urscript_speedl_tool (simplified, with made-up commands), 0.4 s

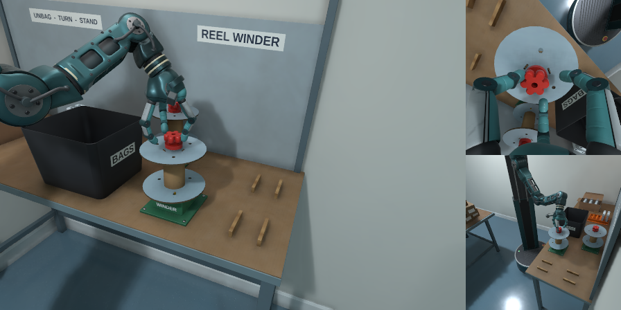R -146 289 642, 0 100 0, -99 0 15, 64, tips 0 -42 152, 34 20 152, -34 20 152. Base. Camera 514, 4 46 89, 100 -8 0

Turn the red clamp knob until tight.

speedl(in_tool([0.040, 0.031, -0.001, 0.00, 0.00, 0.00]), a=5)
rq_move(147)
set_thumb([0.000, 0.003, 0.001])
set_index([0.000, 0.000, 0.000])
set_middle([0.000, 0.000, 0.000])
set_base([0.000, 0.000, 0.000])
